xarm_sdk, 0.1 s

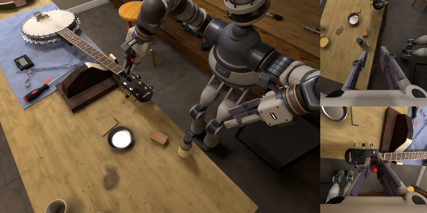R 528 -128 195, 24 -31 -92, 17 -92 36, 13. L 443 265 222, 25 -50 -83, -96 -21 -17, 35. Camera 780 350 670, -37 -45 -81, -77 63 0
right.set_servo_cartesian([527.7, -127.8, 194.9, 158.8, -9.5, 13.9])
right.set_gripper_position(92)
left.set_servo_cartesian([443.4, 265.3, 222.2, -168.7, -32.2, -83.7])
left.set_gripper_position(246)

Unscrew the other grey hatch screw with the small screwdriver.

right.set_servo_cartesian([534.5, -133.5, 192.9, 167.4, -10.3, 11.4])
right.set_gripper_position(0)
left.set_servo_cartesian([443.3, 265.4, 222.1, -168.7, -32.2, -83.7])
